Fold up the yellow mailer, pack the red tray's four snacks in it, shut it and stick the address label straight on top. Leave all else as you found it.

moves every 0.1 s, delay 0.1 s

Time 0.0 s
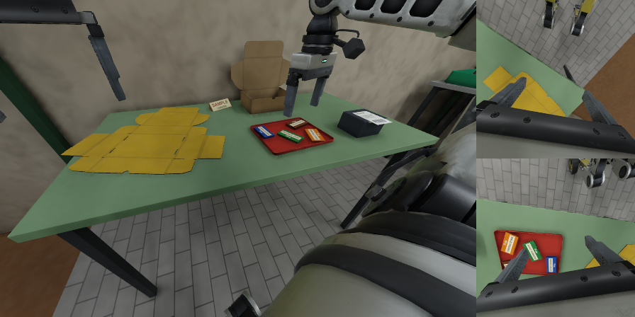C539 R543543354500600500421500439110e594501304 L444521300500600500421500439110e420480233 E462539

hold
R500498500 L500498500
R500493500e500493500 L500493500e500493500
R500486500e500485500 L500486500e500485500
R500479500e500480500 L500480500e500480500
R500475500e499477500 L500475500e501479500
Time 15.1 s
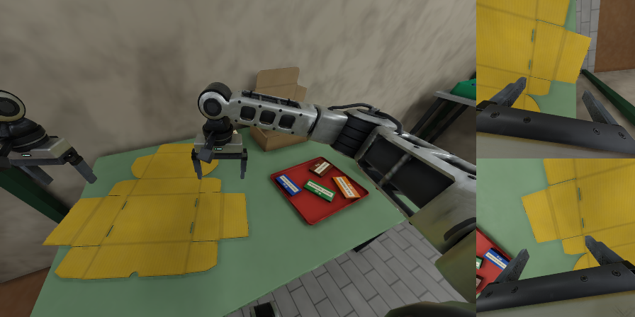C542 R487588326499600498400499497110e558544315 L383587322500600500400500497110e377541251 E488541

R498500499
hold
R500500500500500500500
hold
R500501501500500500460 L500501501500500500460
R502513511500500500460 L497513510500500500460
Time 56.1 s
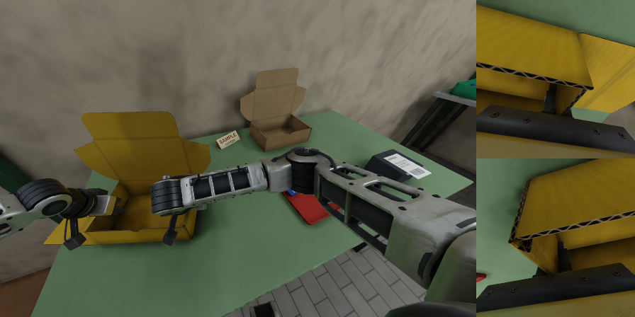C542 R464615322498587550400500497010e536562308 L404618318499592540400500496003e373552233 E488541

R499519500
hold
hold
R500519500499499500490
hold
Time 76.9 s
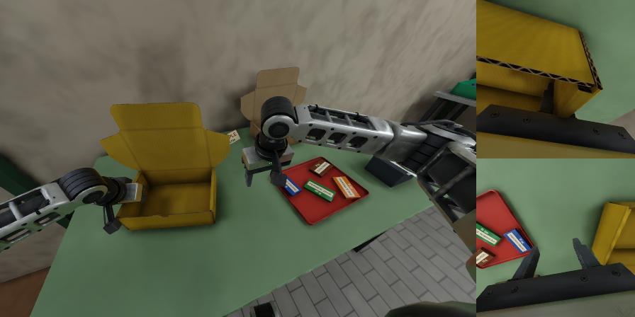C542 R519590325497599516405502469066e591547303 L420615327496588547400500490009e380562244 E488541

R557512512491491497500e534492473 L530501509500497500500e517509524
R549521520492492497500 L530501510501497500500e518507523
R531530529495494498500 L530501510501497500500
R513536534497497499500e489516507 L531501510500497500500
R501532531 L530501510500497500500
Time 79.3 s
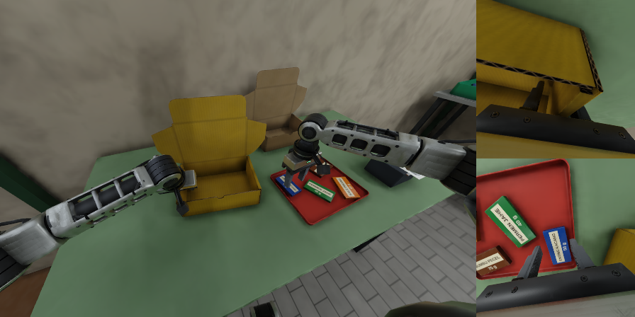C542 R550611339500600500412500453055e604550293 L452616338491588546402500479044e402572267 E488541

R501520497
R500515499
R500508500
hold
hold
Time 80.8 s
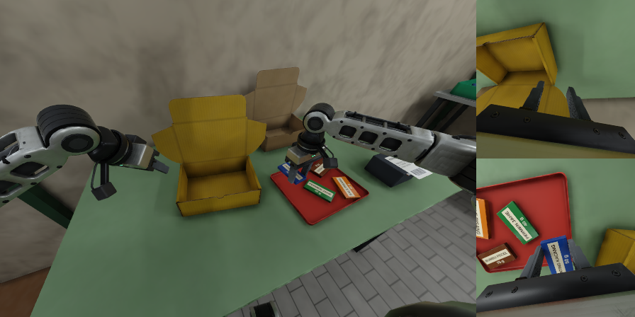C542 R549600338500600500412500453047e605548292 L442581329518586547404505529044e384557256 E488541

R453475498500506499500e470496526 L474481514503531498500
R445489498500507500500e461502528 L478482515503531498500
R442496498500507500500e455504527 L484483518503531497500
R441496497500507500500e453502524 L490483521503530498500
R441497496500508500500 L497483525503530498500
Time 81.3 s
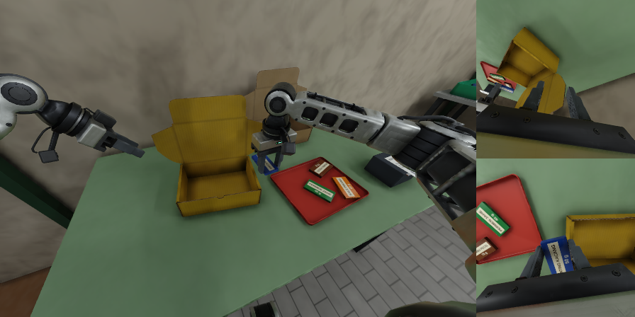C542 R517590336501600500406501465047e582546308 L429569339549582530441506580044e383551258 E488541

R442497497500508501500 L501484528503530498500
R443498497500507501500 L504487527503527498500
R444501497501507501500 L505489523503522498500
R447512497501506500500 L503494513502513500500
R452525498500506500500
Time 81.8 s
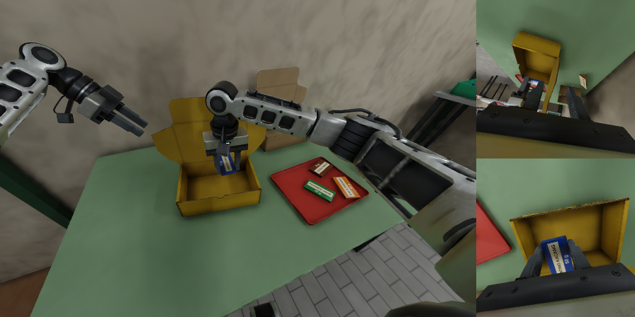C542 R489590335501600500403501478047e559547314 L431562351562578509480504598044e398543276 E488541

R466539499500504501500e469513496 L498501501500500501500
R481549500
R492546502501501501500
R497538501
R499527501 L500500500
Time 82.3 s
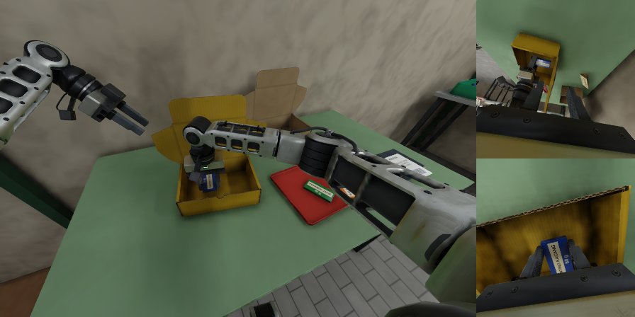C542 R475612335501600500401500483047e544555312 L431562352561579508482503598044e400541278 E488541

R499519500
R500509500
hold
hold
R500500500
hold
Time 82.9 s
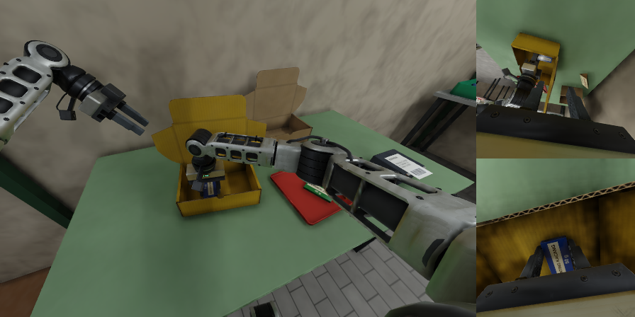C542 R475619335500600500401500483047e543559310 L431562352561579509482503598044e400541278 E488541

hold
L500500499
L500499499
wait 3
R500500500500500500512
hold
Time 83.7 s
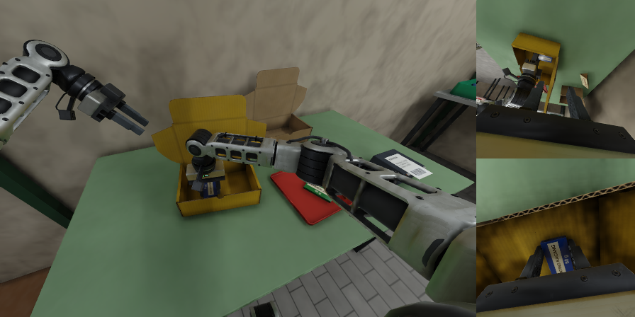C542 R475619335500600500401500483047e543559310 L431562352561579509482504598044e400541278 E488541

hold
hold
R501490500
R502470500
R505453500500499500500
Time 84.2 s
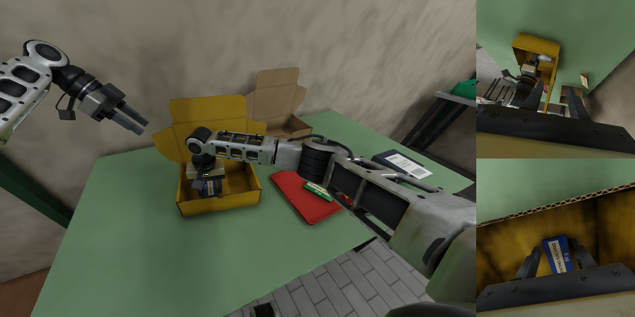C542 R476615335500600500401500483059e543558310 L431562352561579509482504598044e400541278 E488541

R511445500500498500500e513473509
R524448501500496500500
R540461503499493500500
R553478506499490499500
R560493508499489499500
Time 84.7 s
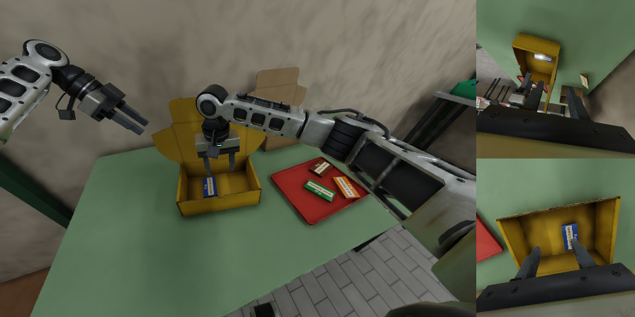C542 R489590336500600500403500475059e554547314 L431562352561579509482504598044e400541278 E488541

R563502508500488500500
R563505507500488500500
R562505507499488500500e551495482
R562504507499488499500e549494478
R563505505500488499500
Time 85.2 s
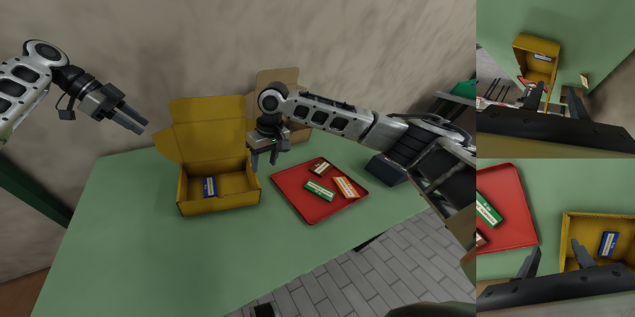C542 R524591340500600500412500453059e584546307 L431562352561579509482504598044e400541278 E488541

R563507501500488500500
R562509497500488500500
R561511493500488499500
R557516490500488500500
R551524488499489500500
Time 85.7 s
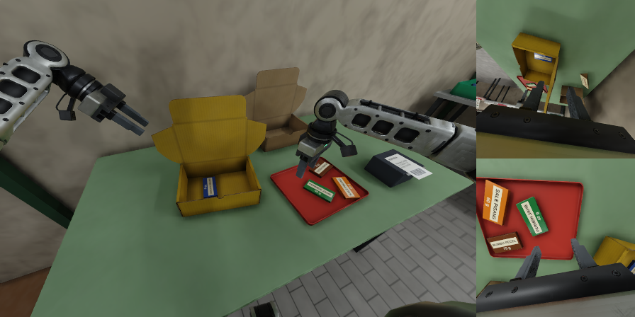C542 R558596338500600500425500434059e608544290 L431562352561579509482504598044e400541278 E488541

R540529491499491499500
R526529499500495499500
R513522504
R505511503500500500500
hold
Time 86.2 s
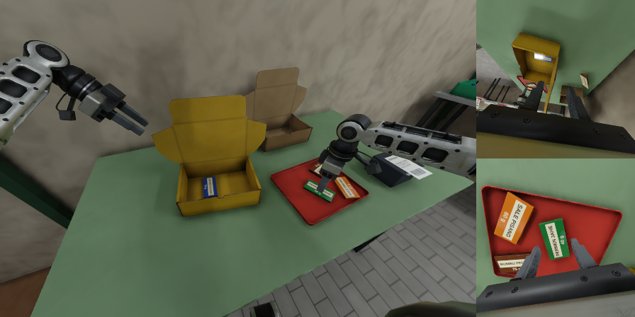C542 R574609336500600500432500427059e616544279 L431562352561579509482504598044e400541278 E488541

hold
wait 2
R498506501500500500521
R498513502
R498517502
R499516501
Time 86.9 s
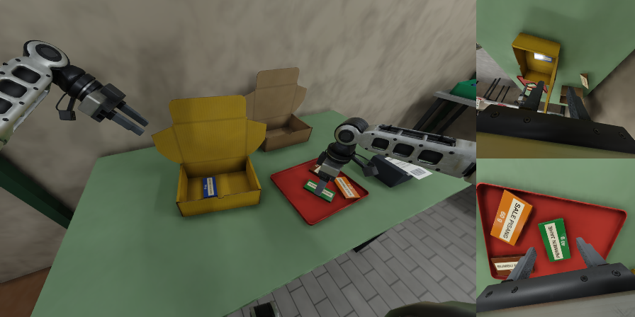C542 R573612336500600500432500427080e616546279 L431562352561579509482503598044e400541278 E488541

R500513500
R500509500
R500505500
hold
hold
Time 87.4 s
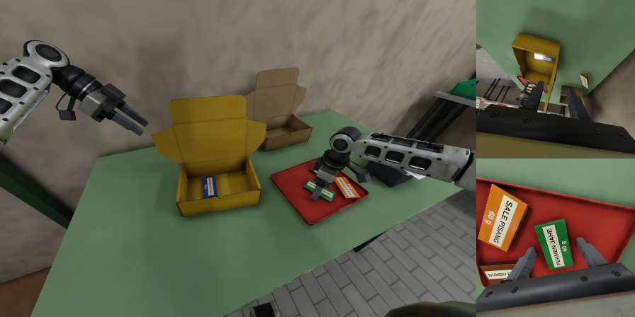C542 R573618337500600500432500427080e615548280 L431562352561579509482503598044e400541278 E488541

hold
R500500500500500500468
hold
hold
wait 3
R500494499
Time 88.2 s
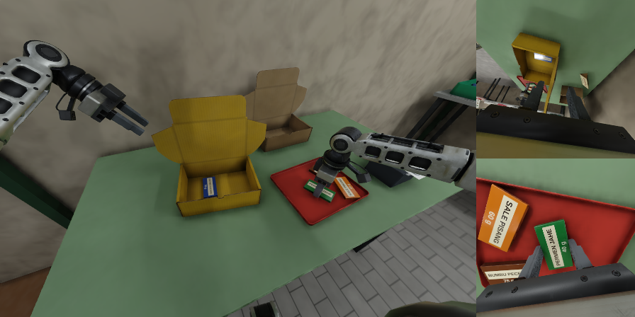C542 R573618337500600500432500427051e615548280 L431562352561579509482503598044e400541278 E488541

R499483499
R495469498e503488499
R489459496500502500500
R477458498500505500500
R462465506500509500500
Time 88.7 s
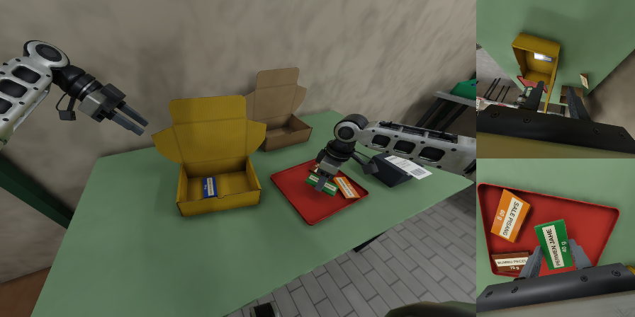C542 R571606336500600500431500427051e616544280 L431562352561579509482503598044e400541278 E488541

R451475511500513500500
R445484511500514500500
R443489508500514500500e464502535
R442491506500514500500e460502533
R442492504500514500500e457502530
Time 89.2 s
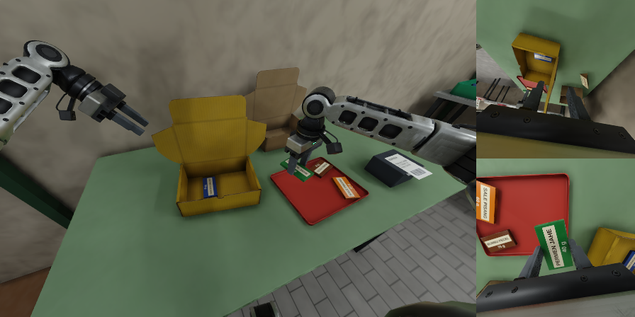C542 R544593340500600500417500445051e601545297 L431562352561579509482503598044e400541278 E488541

R442494502500514500500
R442495500500514500500
R441496500501514501500
R444504500501513501500
R448518500500512500500
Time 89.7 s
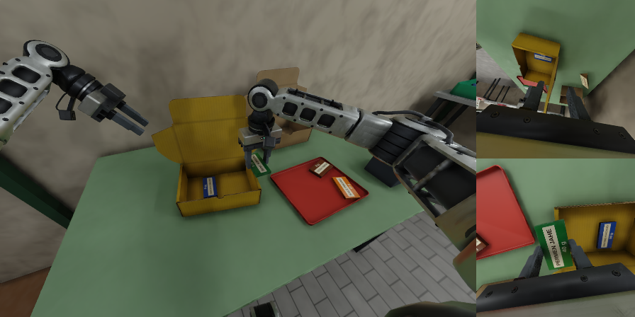C542 R512590341501600500405500469051e576546311 L431562352561579509482503598044e400541278 E488541

R460534500500509500500
R475546500500505500500
R489548501500502501500e490519496
R496541501
R498530501
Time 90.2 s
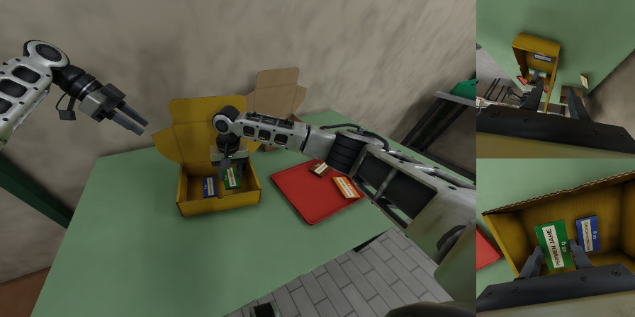C542 R493608341501600499402501483051e558554312 L431562352561579509482503598044e400541278 E488541

R499521500
R500513500
R500505500
R500501500
hold
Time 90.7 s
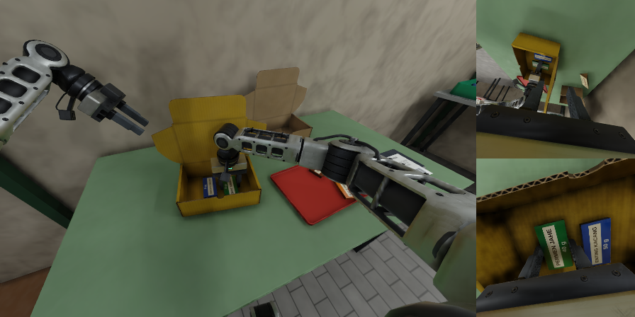C542 R493619342500600500402500482051e557559311 L431562352561579509482503598044e400541278 E488541

hold
R500500500500500500512
hold
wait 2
R500490500
R502471499
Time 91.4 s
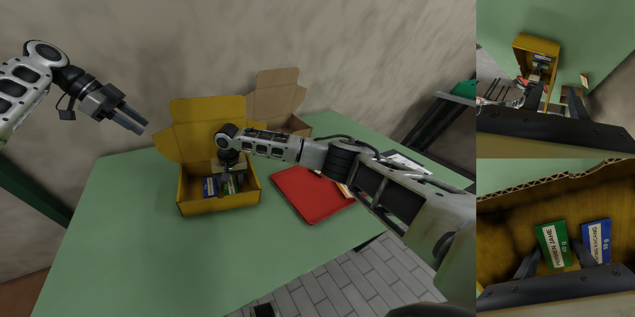C542 R493619342500600499402500482063e557559311 L431562352561579509482504598044e400541278 E488541

R505454499
R510446500
R521450500500501500500e520475504
R537462499500502500500
R550478500500502499500
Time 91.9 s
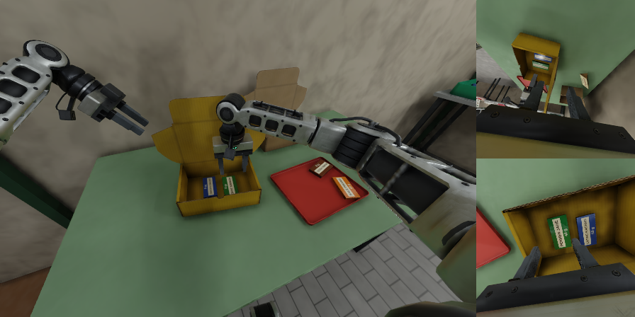C542 R498596341500600500402500483063e564549313 L431562352561579509482504598044e400541278 E488541

R556493500500502499500
R558502500499502500500
R559505500499502500500
R560506500500502500500
R559506500500503500500
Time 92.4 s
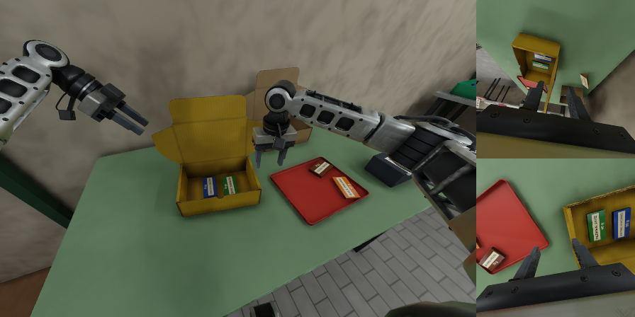C542 R528591341500600500401500487063e589547305 L431562352561579509482504598044e400541278 E488541

R559506500e538491472
R559505500499502499500
R559505500500503499500
R559507499500503500500
R559509497500502500500
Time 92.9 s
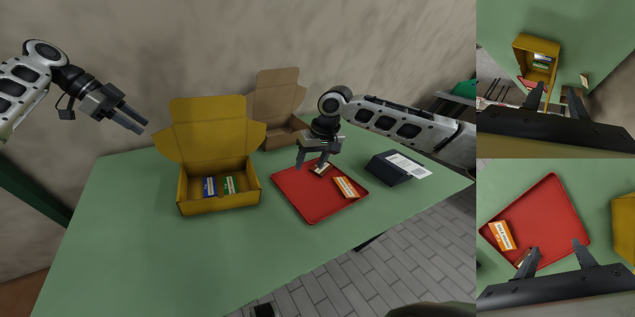C542 R561594341500600500400500491063e610543288 L431562352561579509482504598044e400541278 E488541

R557511495500502500500
R554515494500502500500
R550521494500502500500
R540524498
R525524503500501499500
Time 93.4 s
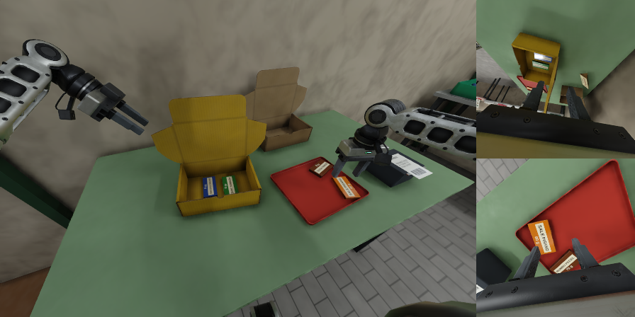C542 R592601338500600500400500495063e620540272 L431562352561579509482503598044e400541278 E488541

R512518504
R504509502
hold
hold
hold
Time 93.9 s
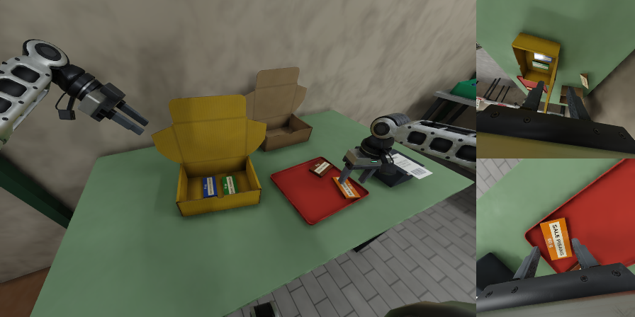C542 R599609339501600500400501496063e621541272 L431562352561579509482503598044e400541278 E488541

hold
R498505496500500500510
R496512493
R497516494
R498516497
R499514499
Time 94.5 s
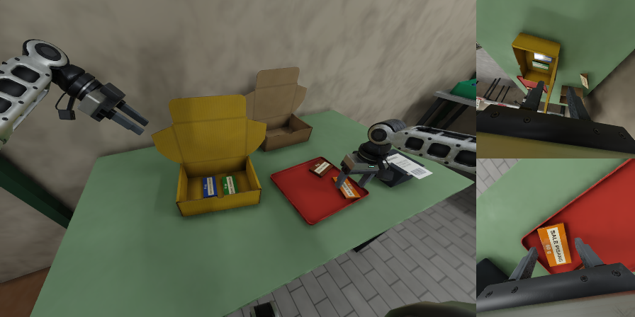C542 R598613337501600500400501496073e621542271 L431562352561579509482503598044e400541278 E488541

R500511499
R500506500
hold
hold
R500499500500499500476
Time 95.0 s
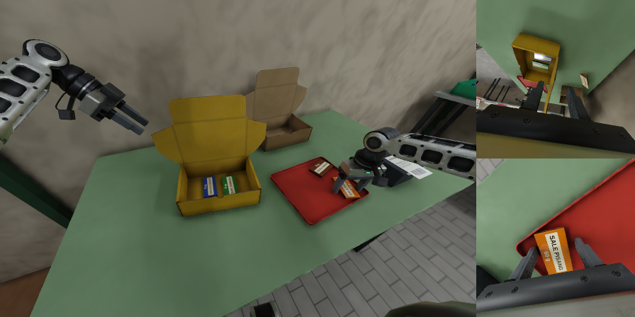C542 R597618336501600500400501496073e620543271 L431562352561579509482503598044e400541278 E488541

hold
R500500500
R500500500
R500500500500501500496
hold
R500498500
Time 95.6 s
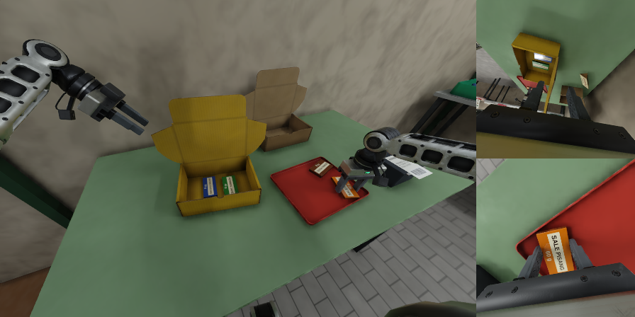C542 R597618336501600500400501496052e620543271 L431562352561579509482503598044e400541278 E488541

R500487500
R497473499
R487462498500499500500
R476458498
R460466504500499500500e492499517
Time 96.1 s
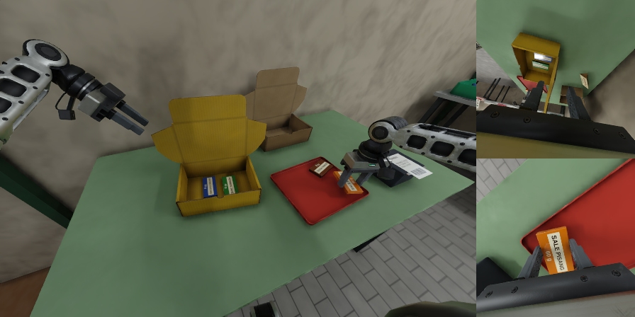C542 R595608336500600500400500496052e621540270 L431562352561579509482503598044e400541278 E488541

R447476511500498500500e484504530
R441484512499498500500
R439488508499498500500
R438491504500498500500
R437493502501498501500
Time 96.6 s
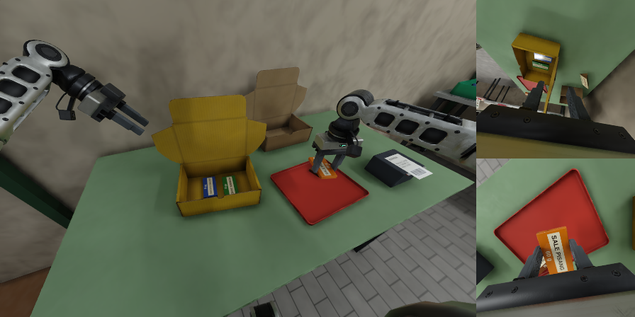C542 R567595340501600499400501493052e612543285 L431562352561579509482504598044e400541278 E488541

R437494500501498501500
R437495499500498500500
R437495498500498500500e458502530
R437496497500498500500e455500527
R438496495500498501500e454500523
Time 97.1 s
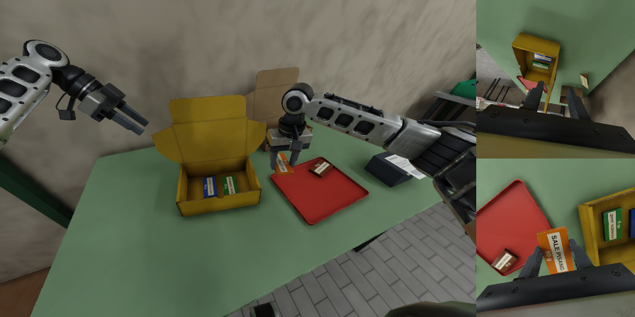C542 R532591340501600500401501489052e592547303 L431562352561579509482503598044e400541278 E488541

R438496494500498501500
R437496495500498500500
R437497495500498500500
R438503494500498501500
R442512495501498501500
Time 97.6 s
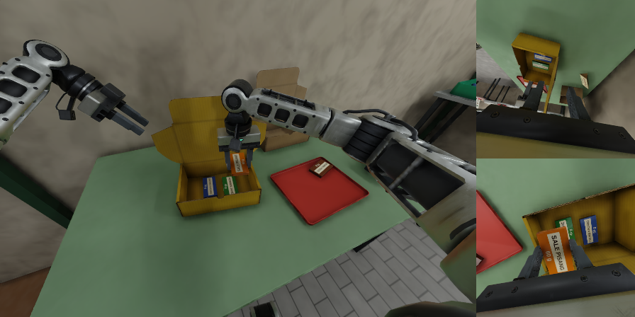C542 R497589338501600499401501485052e563547314 L431562352561579509482504598044e400541278 E488541

R454530497
R469546499
R484548500500499501500e485518494
R494540501
R498529501
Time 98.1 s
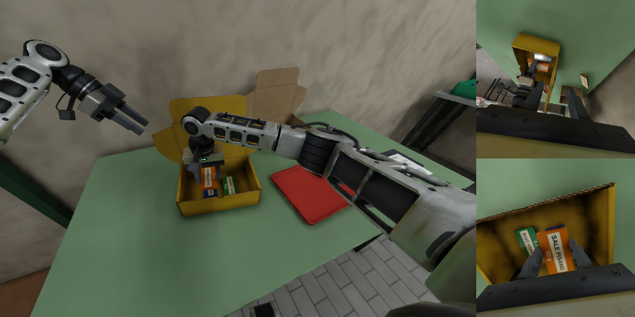C542 R475606336501600500401501483052e543553312 L431562352561579509482504598044e400541278 E488541

R499520500
R500510500
hold
hold
hold
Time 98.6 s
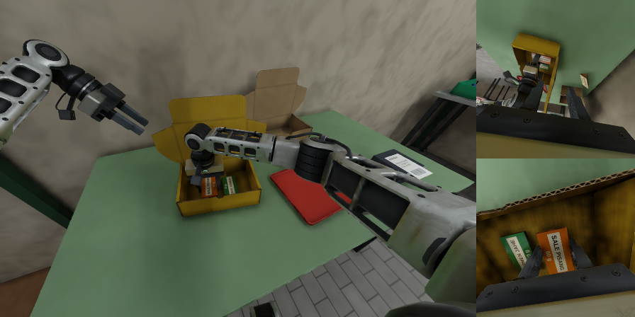C542 R474616337500600500402500483052e542557311 L431562352561579509482503598044e400541278 E488541

R500500500500500500512
hold
hold
hold
R501490500
R502471500
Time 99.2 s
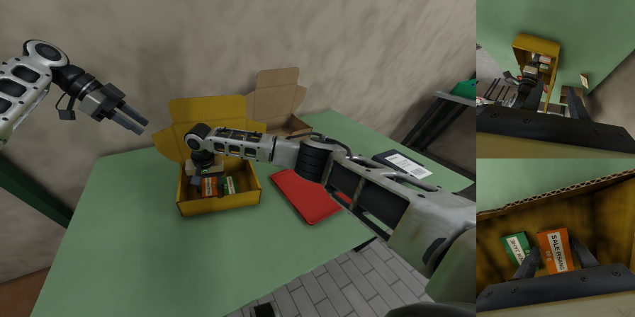C542 R475616337500600500402500483064e542557311 L431562352561579509482503598044e400541278 E488541

R507455500500501500500
R515448500500503500500
R527454501500506500500e526479507
R542468502500510499500e540486504
R553483504499513499500e547495500
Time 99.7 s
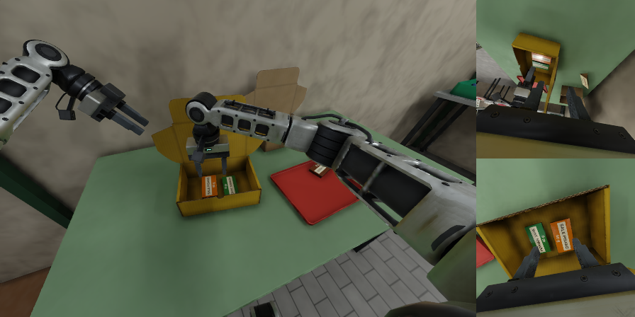C542 R481594337500600500401500487064e549548314 L431562352561579509482504598044e400541278 E488541

R558495505499514500500e552500495
R559502505500515500500
R559504505500515500500
R559505505499515500500
R559505505499515499500
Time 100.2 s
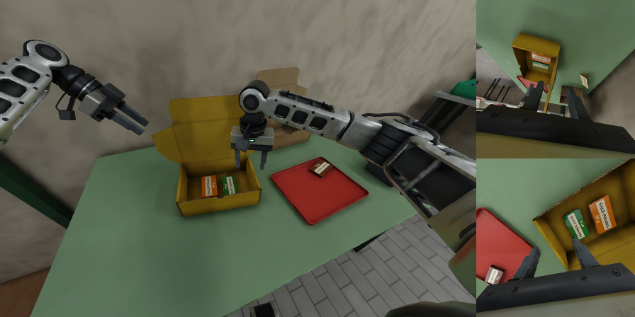C542 R513590339500600500401500514064e578548310 L431562352561579509482503598044e400541278 E488541

R559504504500515499500
R559505502500515500500
R559505501500515500500
R559506501500515499500
R559507503500515499500e531491471
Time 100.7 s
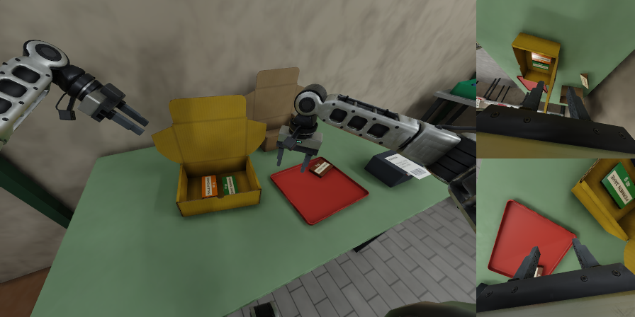C542 R546593340500600500409500542064e601547296 L431562352561579509482504598044e400541278 E488541

R558508508500516500500e525492474
R552511518500516500500e513497485
R544513531500516500500
R536516539500515500500
R529520542500513499500
